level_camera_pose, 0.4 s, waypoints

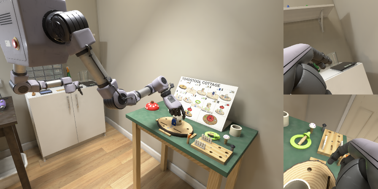R 218 418 829, 21 97 15, 51 2 -86, 48, tips 15 3 124, 24 89 126, 5 44 74, -11 40 66, -27 38 59. L -575 420 1378, 12 70 70, 33 64 -69, 96, tips 15 12 123, 26 -105 124, 5 -106 125, -16 -106 122, -40 -102 103. Base. Camera 528, 0 33 95, 100 -1 0
R554604457521597515551502414048t500500500i500500500m500500500r500500500l500500500 L356605595512570570533564431096t500500500i500500500m500500500r500500500l500500500 B500500500

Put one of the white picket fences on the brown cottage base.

R577603425520597516555502417048t500501500m500500499r500500499 L356605594
